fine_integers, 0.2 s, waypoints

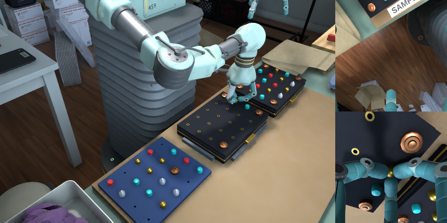R 441 38 73, 0 1 -100, -1 100 1, 9, tips 0 -13 132, 11 6 132, -11 6 132. L 343 296 304, 0 0 -100, 0 -100 0, 142, tips 0 82 147, 71 -41 147, -71 -41 147. Base. Camera 796 -679 661, -53 55 -64, 72 70 1
44131,3845,7307,202,-31389,-83,900,0,-1254,13222,1083,581,13222,-1101,625,13248,34255,29617,30421,31397,1,-27,14210,0,8202,14656,7110,-4106,14652,-7110,-4103,14653,0,0,0

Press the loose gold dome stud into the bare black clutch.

43849,3721,5690,197,-31371,-60,0,0,-840,13039,484,281,12822,-401,225,12848,34246,29602,30430,31392,1,-47,14210,0,8202,14656,7110,-4106,14652,-7110,-4103,14653,-4,6,1
